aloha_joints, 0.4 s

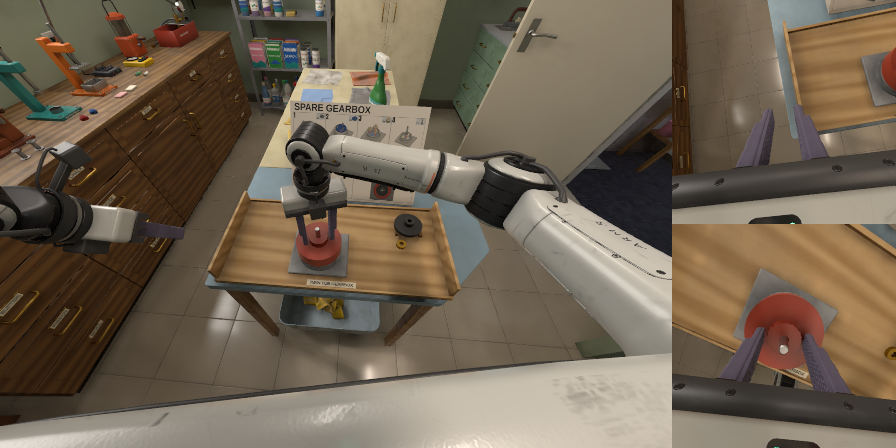R joints 74 8 -81 79 -107 93 60, 474 8 101, 0 0 -100, 16 -99 0, 57. L joints 47 82 -49 130 -113 67 37, 451 318 189, 49 -11 -87, -21 -98 0, 30. Torso joints 391. Base. Head -5 52. Camera 145 -7 573, 61 -6 -79, -9 -100 0
[0.823, 1.432, -0.864, 2.267, -1.969, 1.174, 0.642, 0.23, 1.285, 0.142, -1.422, 1.376, -1.872, 1.617, 1.047, 0.45, 0.391, 0.000, 0.000, 0.000, -0.092, 0.911]

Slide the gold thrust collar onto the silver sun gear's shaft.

[0.823, 1.433, -0.864, 2.267, -1.969, 1.173, 0.642, 0.23, 1.297, 0.143, -1.414, 1.383, -1.862, 1.631, 1.052, 0.50, 0.391, 0.000, 0.000, 0.000, -0.092, 0.911]
